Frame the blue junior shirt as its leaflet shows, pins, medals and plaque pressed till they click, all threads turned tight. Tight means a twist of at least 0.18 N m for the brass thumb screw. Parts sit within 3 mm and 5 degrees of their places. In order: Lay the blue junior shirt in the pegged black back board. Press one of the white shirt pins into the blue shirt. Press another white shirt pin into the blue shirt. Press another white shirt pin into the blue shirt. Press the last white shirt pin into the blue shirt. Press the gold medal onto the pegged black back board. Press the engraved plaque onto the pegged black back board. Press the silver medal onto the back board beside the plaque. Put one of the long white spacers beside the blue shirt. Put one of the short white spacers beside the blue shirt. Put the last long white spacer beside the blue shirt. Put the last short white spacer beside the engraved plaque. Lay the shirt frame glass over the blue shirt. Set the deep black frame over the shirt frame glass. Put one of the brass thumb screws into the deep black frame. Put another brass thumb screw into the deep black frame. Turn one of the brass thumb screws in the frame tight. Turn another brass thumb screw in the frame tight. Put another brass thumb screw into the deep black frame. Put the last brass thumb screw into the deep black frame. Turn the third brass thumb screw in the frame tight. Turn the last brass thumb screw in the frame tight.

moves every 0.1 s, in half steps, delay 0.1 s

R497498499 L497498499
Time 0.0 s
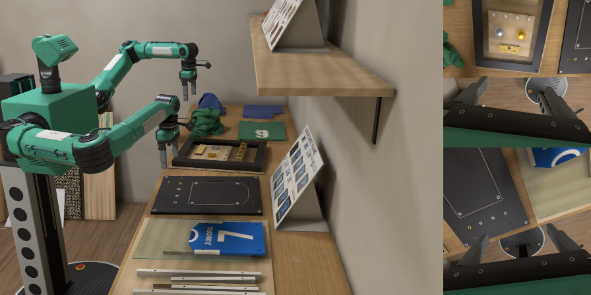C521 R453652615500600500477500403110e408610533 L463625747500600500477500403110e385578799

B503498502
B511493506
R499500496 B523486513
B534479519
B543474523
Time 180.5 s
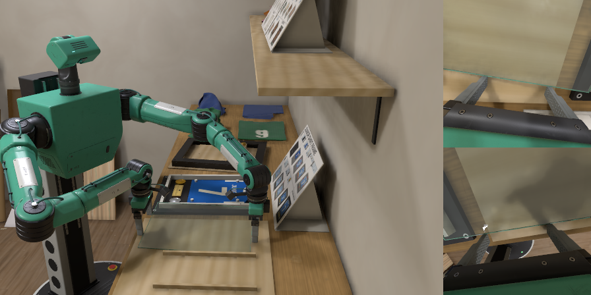C521 R432700585502600509490509401110e371649509 L530700574500600510511490599110e483627648

R512498499499500496500 L486498504
L485498503501500504500
R512496499 L483498499
hold
hold
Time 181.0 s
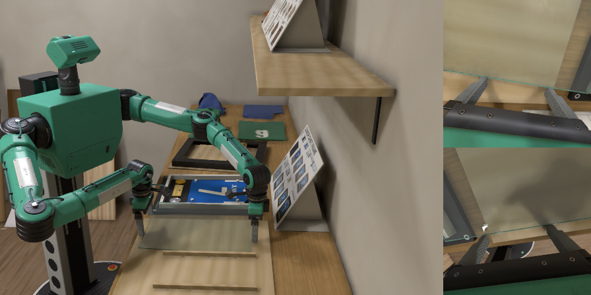C521 R433700585502600510490510401110e371649509 L530700574500599510510490599110e483627648

R512484499 L483484499
R512470499497502495500 L484468501498502504500
R512452504491502497500 L483450504493502504500
R511440509488502496500e537458509 L483442511487502506500e520470537
R514442522488500496500 L485446524488500508500
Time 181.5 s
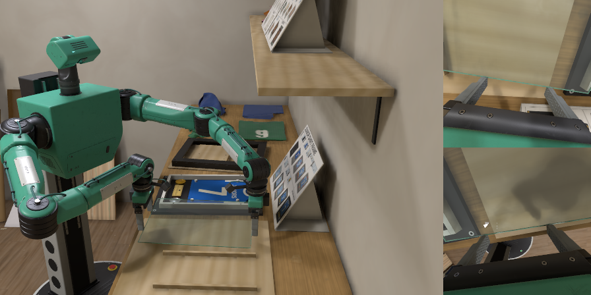C521 R433694585501600506490506401110e373646509 L530693575501600506510494599110e486624652

R515454533489500495500 L486458540490500507500
R516472554494500494500 L488476561
R517486570497498495500 L488490580499498506500
R520494581499498496500 L490496593e521492589
R520494585499498496500 L490496598502498506500e517494587
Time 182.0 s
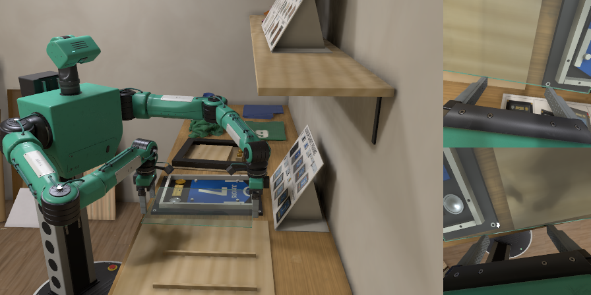C521 R434687599500600500491500400110e387641517 L531686590501600500509500600110e493618673

R520494585500498493500 L489498596502498506500e511498586
R519494583500498493500 L487498597502498506500e507500587
R519496583499498496500 L487498597502498506500e501496588
R520496585499498496500 L487498597502498506500
R520494585500498493500 L489498599502498506500
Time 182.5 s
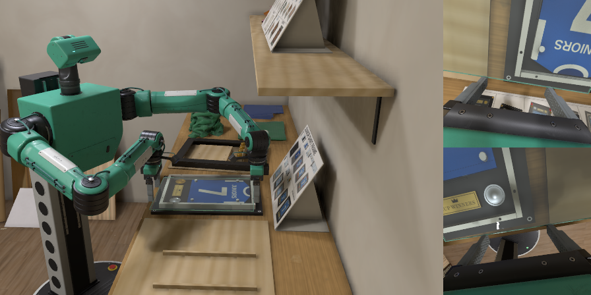C521 R436687625499600500495500400110e406644538 L534686619501600500505500600110e496615704

R520494585500498493500 L489498596502498506500
R520498581500498493500 L487500593502498506500
R520500573500498493500 L486504584e485498568
R519508557500498493500 L486514567
R518516541 L483520547502500506500
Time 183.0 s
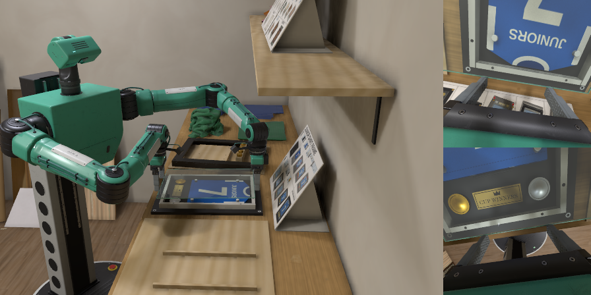C521 R438689646500600500497500400110e415645556 L536687643501600500503500600110e492615724

R515516526 L483520528
R514510514 L481514515
L480508506
R513498498
hold
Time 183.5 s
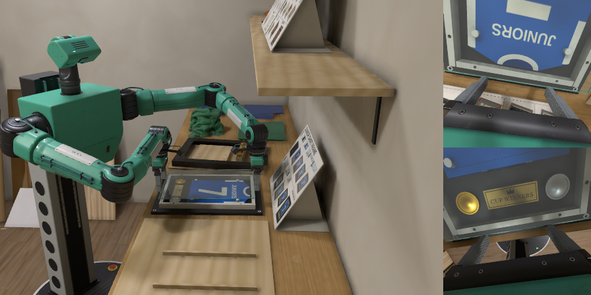C521 R438692650500600500498500400110e416647560 L536690647501600500502500600110e491617727

hold
R516498495499500496500 L482508495501502509500
R517504493501500497500 L484516494
R517508493 L484518494501502509500
R514506496 L481516493501502509500
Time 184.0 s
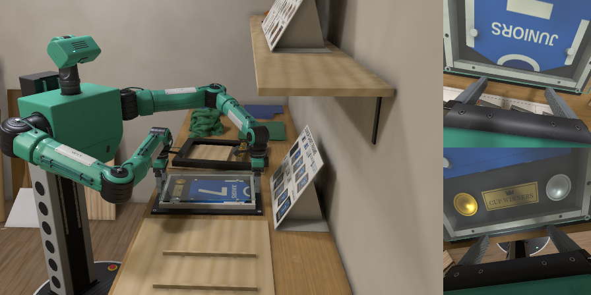C521 R438694650498600500498500400110e416648560 L537693647500600500502500600110e491618726

R512504497 L478514495
R512504497501500494500 L479512497
R514504496 L482510498
R515504497 L481508496
hold
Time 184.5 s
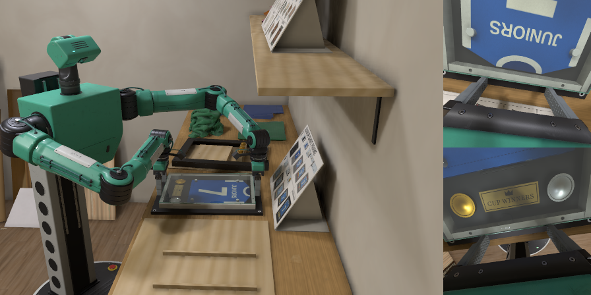C521 R438696650498600501498501400110e415649559 L536696647499600501502499600110e492619725

hold
R514500493 L481502493
R513494491 L480498492
R512494490 L480496492
R513496491 L480496492
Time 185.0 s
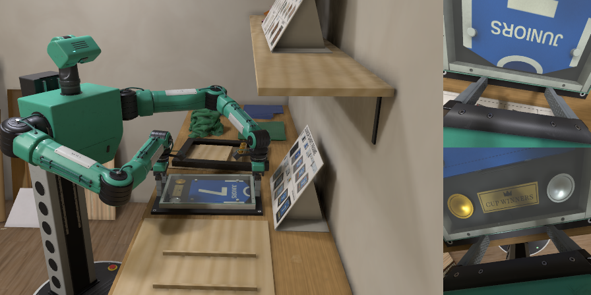C521 R438696649498600501498501400110e415650559 L536696646498600501502499600110e492619724

R513498494 L479498494
R514500496 L481502496
L480504499
hold
hold
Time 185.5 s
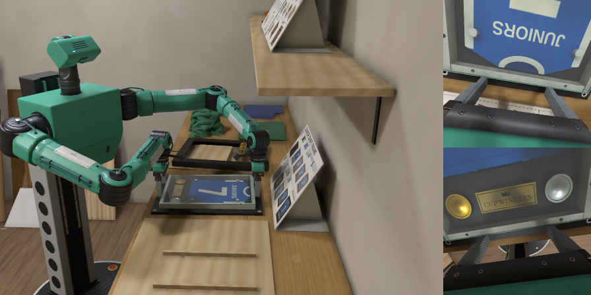C521 R438697649498600501498501400110e414649559 L536696646499600501502499600110e492619724

hold
R513494501 L481496500
R514492503 L481494503
R514494503 L479498502
R514500500 L480504499
R513500498e502490496
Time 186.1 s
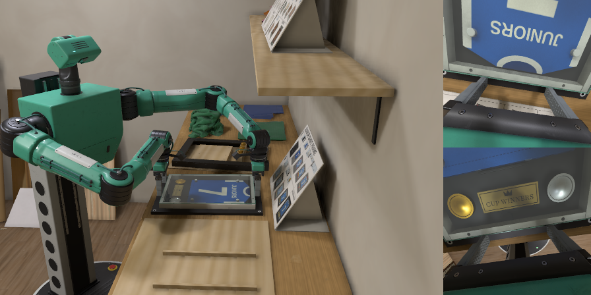C521 R438696650498600501498501400110e415649559 L536696646499600501502499600110e492619725

hold
hold
hold
R508500497 L486498497
R502498496 L492498496
R498498497 L498498497
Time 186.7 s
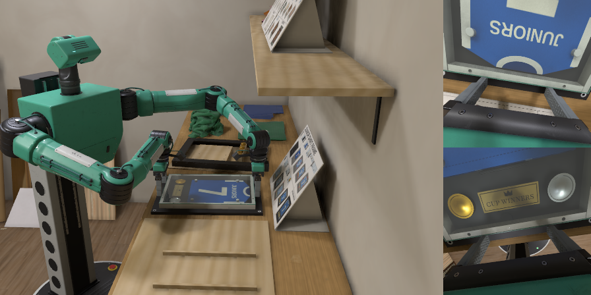C521 R438697650499600501497501400110e415649559 L536697646498600501503499600110e492620724

R493498497499500496500 L501494497
R492490498 L502478499
R494480499e501496497 L500458500e502480496
R496468501e504486499 L497432499
R496460501 L497410499
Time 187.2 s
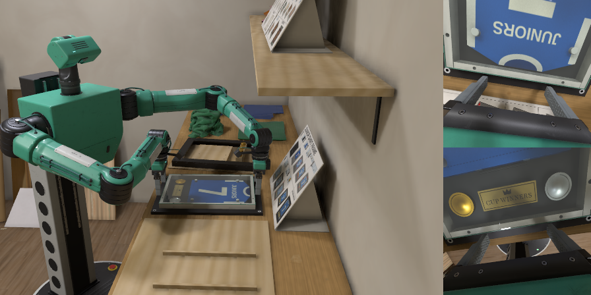C521 R438694649501600501497501400110e415647559 L537691646496600501503499600110e492616724

R497458499 L497402499
R498462501 L497404499
R500468500 L497420499
R499474498 L497436499e500474493
R497480499e503482498 L497456499
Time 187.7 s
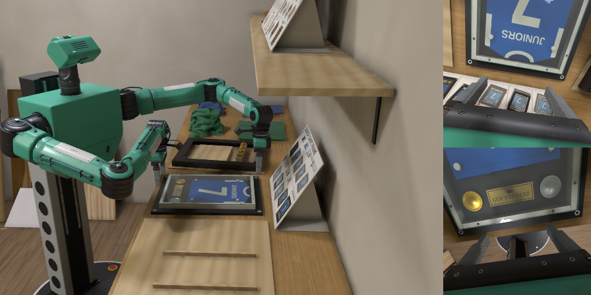C521 R438684649501600500497500400110e417642559 L537667646496600500503500600110e491608726

R497488499e504478499 L497472499
R497494499e503482498 L497486499
Re501494497
hold
hold
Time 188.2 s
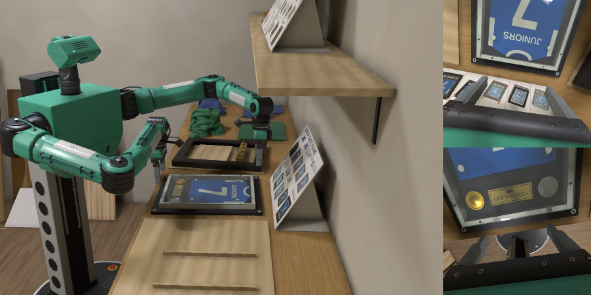C521 R438682649501600500497500400110e417639559 L537662646496600501503499600110e491607725

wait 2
L496498498
hold
R496498498 L496496498
hold
R497498499
hold
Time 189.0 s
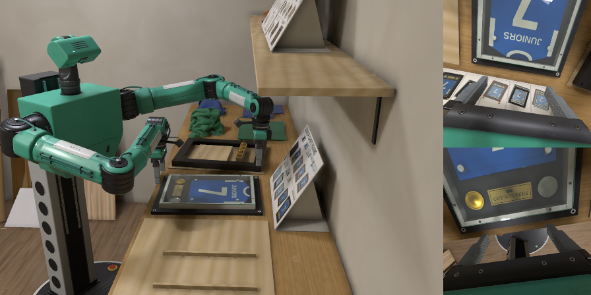C521 R437682649501600500497500400110e417639558 L537662646496600501503499600110e491607725

B499505504
B497515510
B495525517
L499500510500500500500 B492535525
B490543531
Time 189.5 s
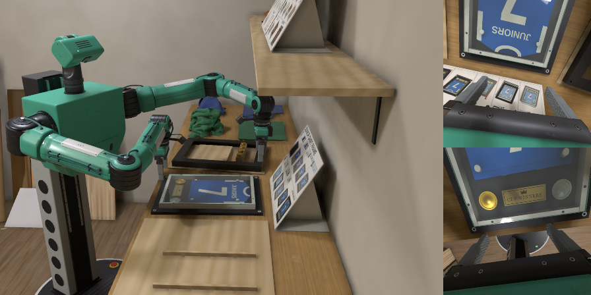C521 R441682663501600501502501400110e426639572 L541662664496600501498499600110e491607742

B488550536
B487556540
B486560543
B485562545
B485562546
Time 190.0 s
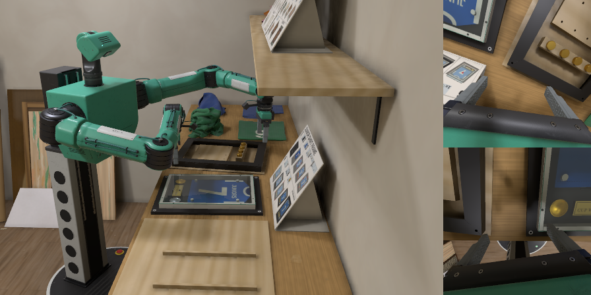C521 R449682702501600501516500401110e443639605 L547663717496600500485499599110e488607781

B485561544
B486558542
B487553539
B489546534
B491539528
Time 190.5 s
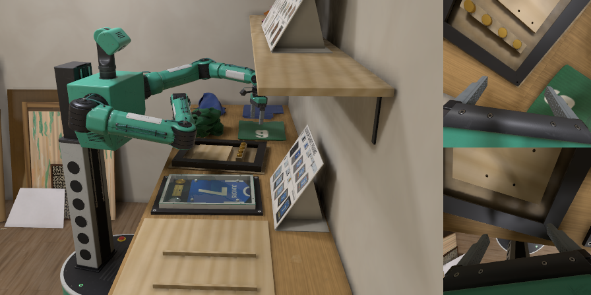C521 R450682752501600500532500405110e462639659 L544663783496600499468499595110e473607841

B494530522
B496520515
B498509507
hold
hold
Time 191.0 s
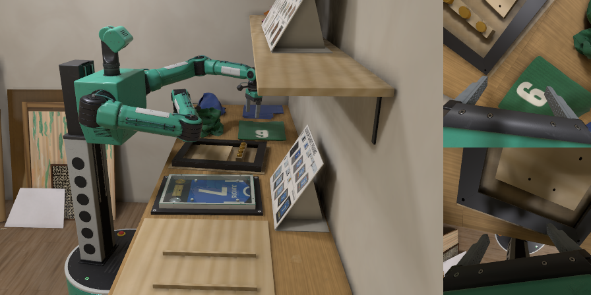C521 R448682766501600500537500407110e466639673 L541663801496600499464499593110e468607856

hold
hold
hold
hold
hold
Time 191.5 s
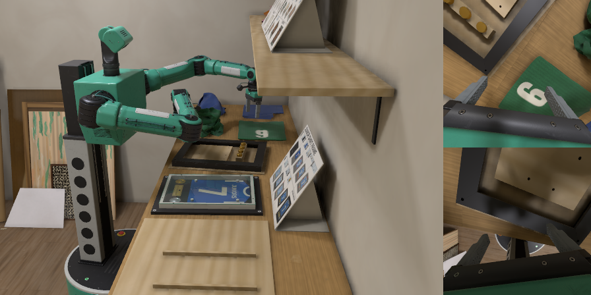C521 R448682765500600501537500407110e466639674 L541662801496600499464499593110e468607856

R498498494500502500460 L491498497500494500460
R500498493500502500460 L483502497500486500460
R501498490500502500460 L476504497500476500467
R501498487500504500500 L471504495502470499500
R502498484500506500500 L465506494502466499500
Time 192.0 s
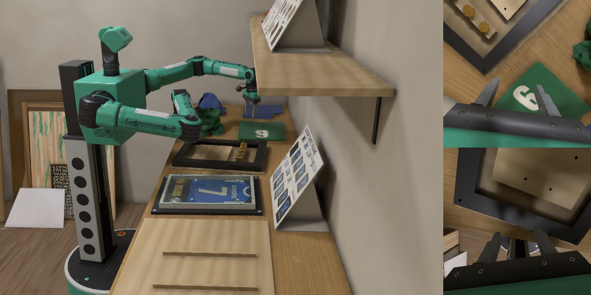C521 R449682764500600501535500406062e466639673 L538663800496600499452499588062e466607858

R501498483500506500500 L462508494500462500500
R501498480500506500500 L462508494501462502500
R503498479500508500500 L463506495501462502500e486498514
R505498475500508500500 L462508494500462500500
R504498473500508500500 L462506494502462499500
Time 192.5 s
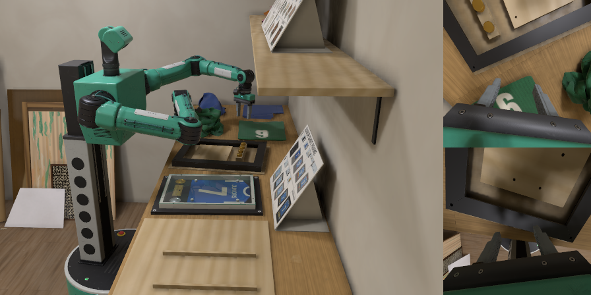C521 R450682759500600501529501404062e465639668 L528666799496600498424498565062e462608862

R506498472500510500500 L462508494503462501500
R507498471500510500500 L462508494501462502500
R506498470500510500500 L463508495500462500500
R505498468499512498500 L463508495500462500500
R505498468499512498500 L462506494500462500500
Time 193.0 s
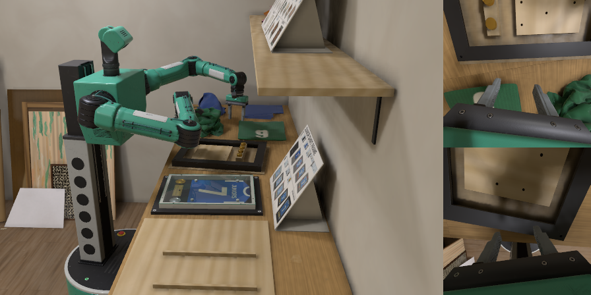C521 R453682750500600500519500402062e465640658 L518669798497600498405498531062e456609868

R507498467500510500500 L462506494501462502500e488498510
R507498467500510500500 L462508494501462502500e488498510
R507498467500512500500 L462508494502460499500e486502512
R506498470500512500500 L462508494502460499500e488506510
R506498470500512500500 L463506495501462502500e488502510
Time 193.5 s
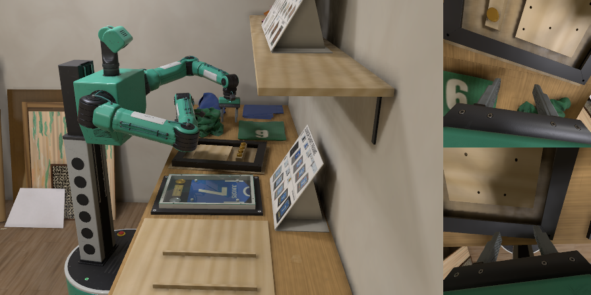C521 R455682742500600500508500400062e463641650 L508672796499600498400499494062e452610871

R505498468500510500500 L463508495501462502500
R505498468500510500500 L464508493500462500500
R506498470500510500500 L464506493500462500500
R506498472500510500500 L463506495500462500500
R505498475500510500500 L462508494501462502500
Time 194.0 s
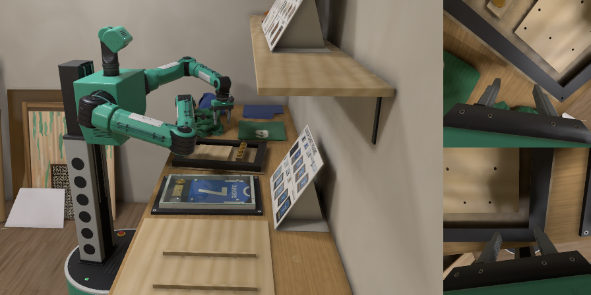C521 R457682734500600500499500400062e462641643 L500674795499600498407498462062e449611873

R505498475500508500500 L462508494501462502500
R503498476500508500500 L463508495503462501500
R503498476500508500500 L462508497502462499500
R503498479500508500500 L461508495500462500500
R502498482500506500500 L462508494500462500500
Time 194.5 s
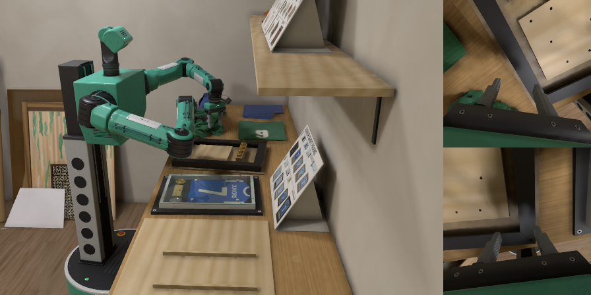C521 R459682728500600501491501400062e459641635 L489677794500600499429499429062e445613876

R502498482500506500500 L465508494501462502500e495498503
R503498483500506500500 L462508494501462502500e495498503
R503498486 L462506494502462499500e493500504
R501498487500504500500 L463506495502462499500
R499498488 L465506494500464500500
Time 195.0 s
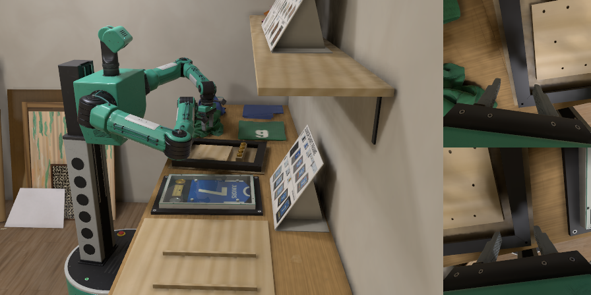C521 R460681724500600501486501401062e457641631 L480680793500600500459500409062e443613878

R499498491500504500500 L468508495501468502500
R500498493 L473506496501474502500
R500500493 L479504497500478500500
R498500494 L483502497500484500500
R497498495499502498500 L488500496500490500500
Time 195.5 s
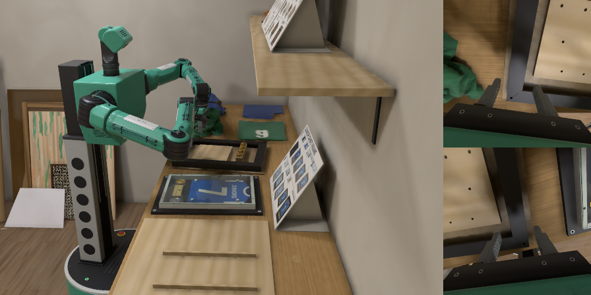C521 R461682722500600501484501401062e457641630 L474682792500600500480500402062e442614879

hold
R499498498500500500500
L497498499
hold
hold
hold
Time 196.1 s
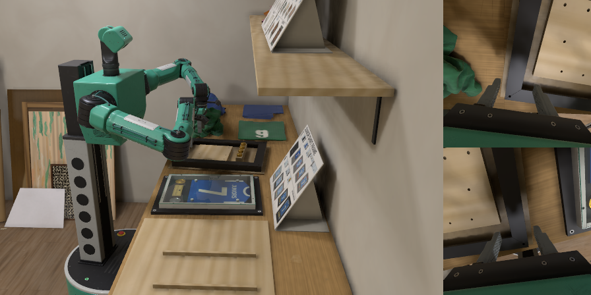C521 R461681722500600500484500401062e457641630 L473682792500600500483500401062e441614879

R516504495 L514504496
R535510491 L534510494
R559516487 L560516489
R577522485 L577520485502500499500e550494467
R587526483 L585524484e556494458
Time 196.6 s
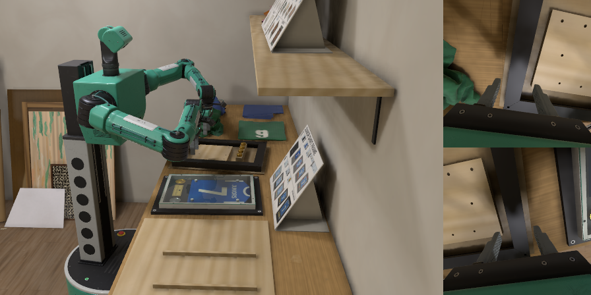C521 R471684720500600500484500401062e456641629 L483685791500600500483500401062e446615876

R589526482 L588524485e551498461
R581522485 L579522486
R566518487e504494507 L564518489
R545520492501502497500e502500506 L545520492
R526524492e500510507 L526524495
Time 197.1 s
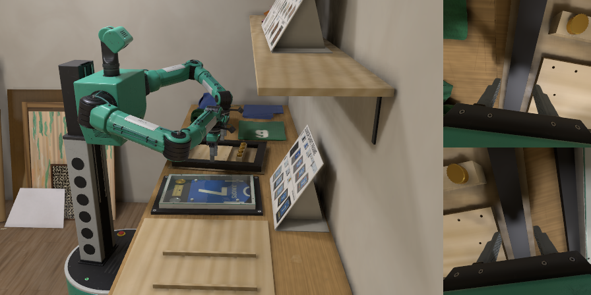C521 R492691717499600500483500401062e457641630 L504691787500600500483500401062e458614867

R511524495e499514506 L511522498
R503518498e498510501 L503516498
R499510498 L499508498
R497502499
hold
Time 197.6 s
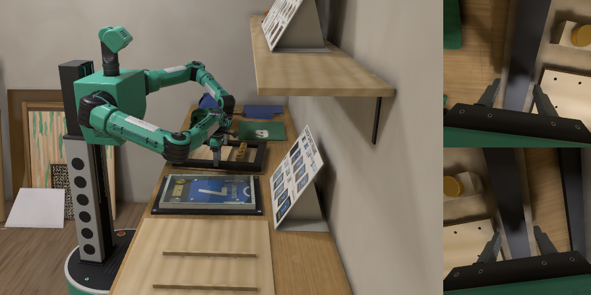C521 R495696716500600500483500401062e456644630 L507696787500600501483501401062e461616864

hold
hold
hold
L497498499
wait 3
R499500498500498500460 L499498498500500500460
R499500498500498500460 L499498498500498500460
R497500499500500500460 L498498497500500500460
R496500498500500500490 L497498499502500499460
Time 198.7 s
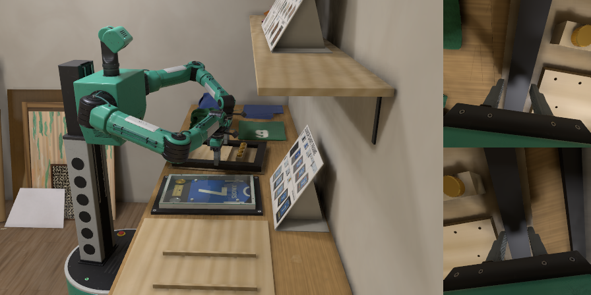C521 R495696716500600500484500401039e456644631 L507696787500600500484500401040e461616864

R496500498500500500490
R496500498500500500490
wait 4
R496480498 L497480499
R496460498 L497460499
R498440497 L499440498
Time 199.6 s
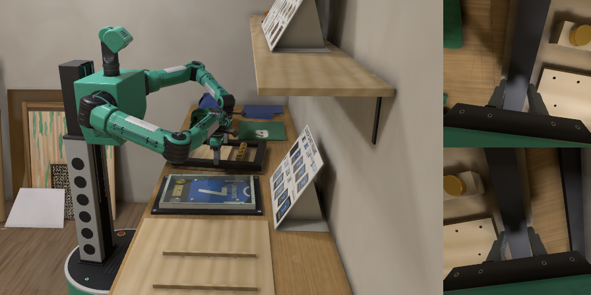C521 R495694716500600500483500401040e456643630 L507694787500600500483500401039e461616864

R497432492 L498432494
R496434479 L497438481500500500500
R495450463 L491456465
R494472440500498500500 L487474441501498502500e537484461
R491490417503496501500 L483490420503496501500e550484445
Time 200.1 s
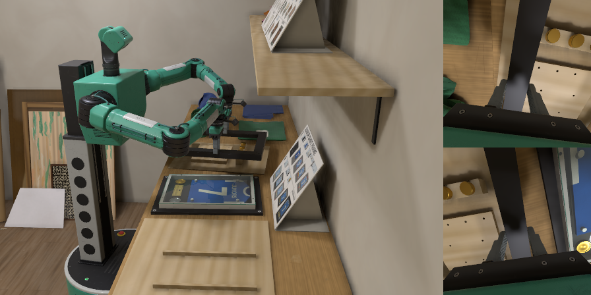C521 R494680711500600499484499401040e457636627 L506680781500600500484500401039e461611864

R490498398 L481498402502496499500e560488427
R488498391500496500500e446494418 L479500392502496499500e560494420
R488496388500496500500e442490419 L478498390502496499500e561496411
R487496389500496500500e438492424 L476498391500496500500e556496408
R485496387500496500500e434494429 L478500390500496500500e552496401
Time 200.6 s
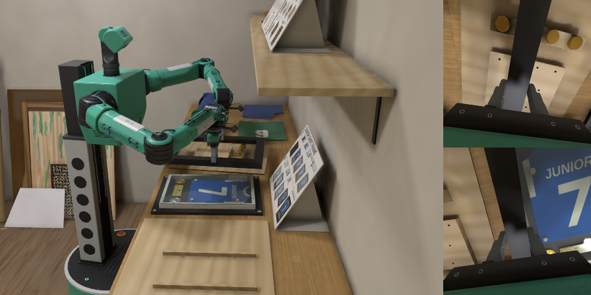C521 R492680683500600500488500401040e444635606 L501680754499600501488500401039e476608845

R488496388500496500500e433494434 L478500390500496500500e547498397
R488498388500496500500e431494440 L478500390501496497500
R488498388500496500500e433490446 L479500392501496497500
R487496389500496500500 L479500392499496498500
R488496391499496503500 L479500392500496500500
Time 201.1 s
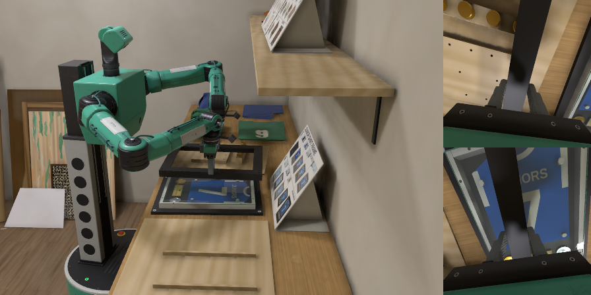C521 R490680653501600501492501400040e425633588 L495680724499600501492501400039e488607818

R489496390499496503500 L479500392500494500500e515502389
R490496391500496500500 L479500392499494498500
R489496397500496500500 L480500398
R489500407500496500500 L483504408501496497500
R490510427 L486514428
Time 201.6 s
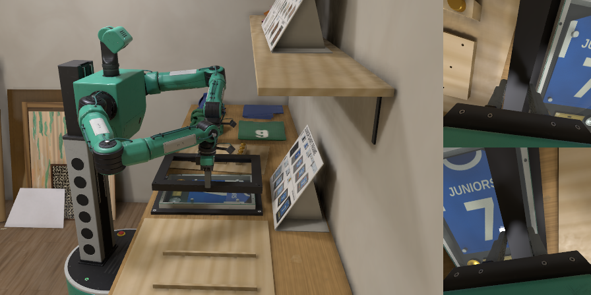C521 R487681623500600501497501400040e407631578 L490681695499600501496501400039e491609789

R492518448 L490524449499498498500
R496518469 L495524470499498498500
R497512485 L497516485e496504476
R497504495e503496501 L498508497e498500487
R497498499
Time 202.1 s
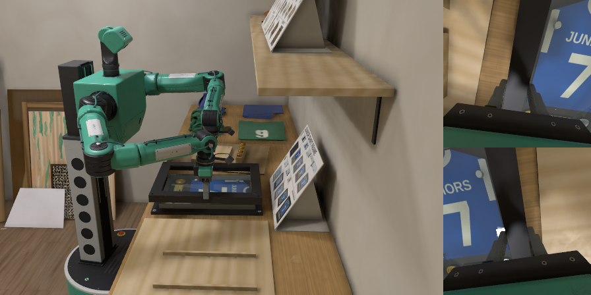C521 R486686612501600501497501400040e400631575 L488686684499600501497501400039e490612775

L499498503
hold
R498498501 L499500503
R499504503 L499506503
R499512503501498502500 L501514504502498499500
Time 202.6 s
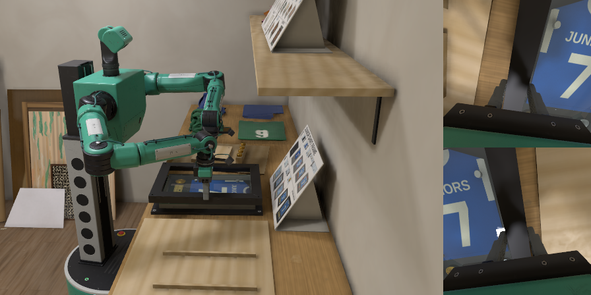C521 R487686612501600501497501400040e400631575 L488686684499600501497501400039e490613775

R501516504 L501516504
R499514503 L501514504
R499510503500500500500 L498510504501498497500
R497508502 L498508504
L498504504
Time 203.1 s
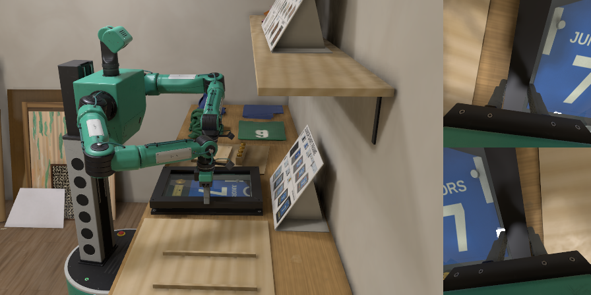C521 R487691612501600501498501400040e400632576 L488691684500600501498501400039e490615774

R497498502
hold
hold
R497504502 L498506504
R497514502 L498516504
R498518501 L499520503
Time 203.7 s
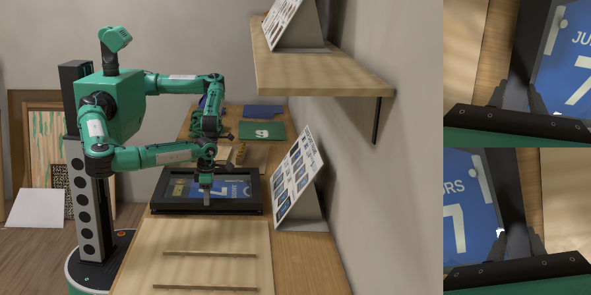C521 R487693612501600501498501400040e400633576 L488693684500600501498501400039e490616774

R498514501 L499516503
R497506502
L498504504
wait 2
R497500502 L498502504
R497498502500500500510 L498500504502498499510
R497496502500500500508 L498498504502498499508
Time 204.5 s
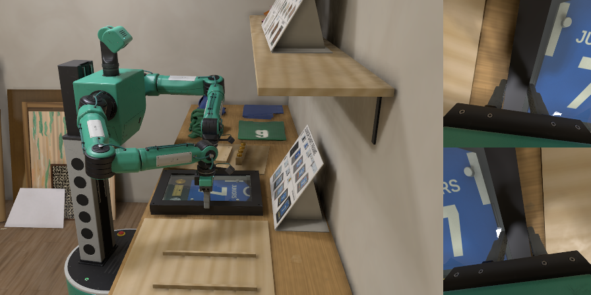C521 R487695612501600501498501400040e400634576 L489695684500600501498501400039e490618774

R498492504 L498494504
R501480504 L499478503
R501466504 L501460504500500500496
R501448512 L507446517e501466516
R503436519500498500496 L512444533
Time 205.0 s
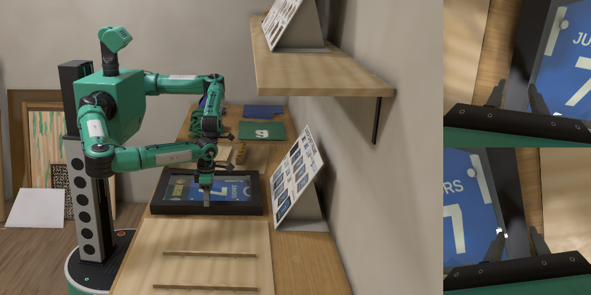C521 R487691612501600501498501400048e400633576 L489691684500600502498502400043e490615775

R508440533e523482506 L523458552500502500500
R514452543500500500500 L531478568500504500500
R519470562 L538494583500504500500
R525488577500502500500 L543498594500504500500
R529496587 L546500599500506500500e497500593
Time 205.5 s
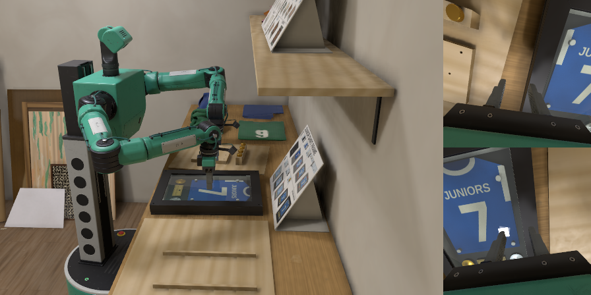C521 R490678622501600501498501400044e407629578 L496682699500600502496502400043e491610790

R526498591 L547500601500506500500e492496589
R527498592498500501500 L546500599500506500500e489500584
R527498592 L546500599500504500500e485502582
R529498591 L546498599500504500500
R529500591500502500500e565502551 L546498599500506500500
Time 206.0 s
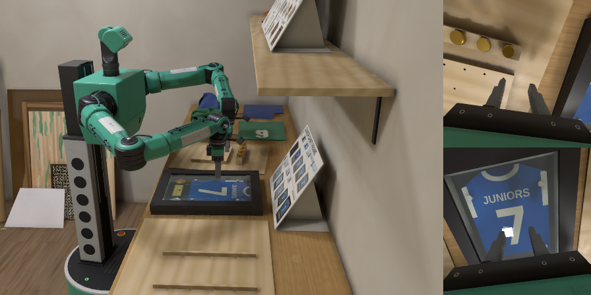C521 R498678646500600501497501400044e424632588 L509682726500600501491501400043e489609814

R529498591 L546500599500506500500
R528498589 L546502599500504500500
R525500582 L542500592500504500500
R520498571 L538498583500504500500e477498549
R516498557 L531498568502504499500e481496537
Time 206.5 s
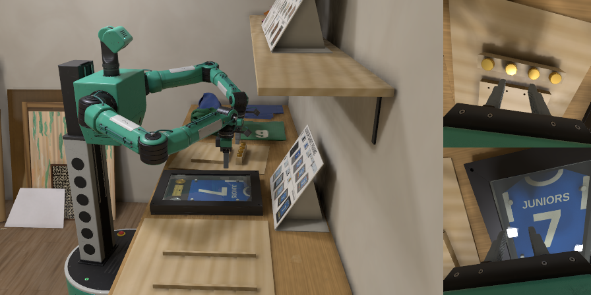C521 R506678670500600500496500400044e441633603 L522683752500600501486501401043e482611835

R511498543 L524498554502504499500
R507500529500502500500 L516498535
R504498517 L510498522
R500498507 L504498509
hold
